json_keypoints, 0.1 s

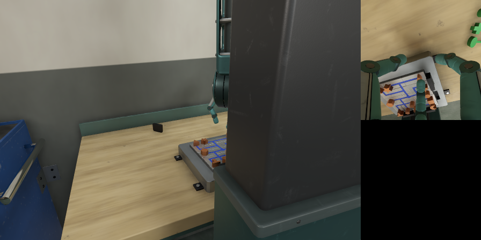R 332 -119 87, -1 0 -100, -71 -70 0, 61, tips 0 -38 152, 34 19 153, -33 19 152. Base. Camera -297 224 366, 90 -24 -36, -27 -96 -5
{"arm": {"points": [333.1, -119.4, 206.8, 361.2, -91.2, 86.6, 303.6, -147.6, 86.9], "thumb": [0.0, -38.4, 152.4], "index": [33.6, 19.4, 152.9], "middle": [-33.3, 19.2, 152.3]}, "base": [0.0, 0.0, 0.000]}

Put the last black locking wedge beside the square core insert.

{"arm": {"points": [390.8, -84.8, 206.6, 416.2, -53.8, 86.6, 366.2, -116.7, 86.6], "thumb": [0.0, -38.8, 152.4], "index": [33.8, 19.5, 153.2], "middle": [-33.7, 19.0, 152.3]}, "base": [-0.2, 0.0, 0.000]}
